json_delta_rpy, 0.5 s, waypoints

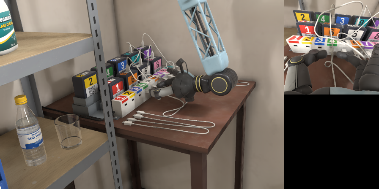R 655 -183 60, 97 -10 -20, -10 -99 3, 26, tips 0 -25 157, 30 125 157, 0 24 159, -30 125 157. Base. Camera 192 822 484, 43 -82 -37, -90 -43 -9

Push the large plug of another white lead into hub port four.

{"arm": {"position": {"x": -53.4, "y": 4.3, "z": 19.6}, "rotation": {"roll": 10.1, "pitch": 5.1, "yaw": -6.8}, "grip": 0.18, "thumb": {"thumb_x": 0.0, "thumb_y": 0.2, "thumb_z": 0.2}, "index": {"index_x": 0.0, "index_y": -0.2, "index_z": 0.2}, "middle": {"middle_x": 0.0, "middle_y": 1.1, "middle_z": 1.6}, "ring": {"ring_x": 0.0, "ring_y": -0.1, "ring_z": -0.1}}}
